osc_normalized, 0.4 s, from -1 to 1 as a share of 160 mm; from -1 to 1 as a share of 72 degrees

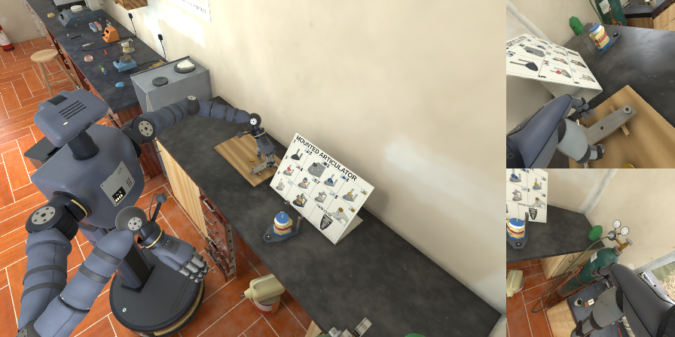R 472 -189 1169, 0 0 -100, 100 0 0, 96, tips 15 -12 123, 21 106 124, 4 106 125, -13 107 122, -28 104 102. L 509 530 906, 0 0 -100, -82 57 0, 57, tips 15 -11 124, 24 -83 126, 7 -82 126, -10 -40 66, -21 -39 60. Base. Camera 780 -496 1973, -21 65 -73, 95 30 -1

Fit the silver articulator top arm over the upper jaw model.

[0.000, 0.000, 0.000, 0.000, 0.000, 0.000, -1.00, 0.000, 0.000, 0.000, 0.000, 0.000, 0.000, 0.000, 0.000, 0.000, 0.000, 0.000, 0.000, 0.000, 0.000, 0.000, 0.002, -0.003, -0.121, 0.000, 0.000, 0.000, 0.07, 0.001, -0.026, 0.000, 0.000, 0.028, 0.000, 0.000, 0.023, 0.000, 0.000, 0.000, 0.000, 0.000, 0.000, 0.000, 0.000, 0.000, 0.000]
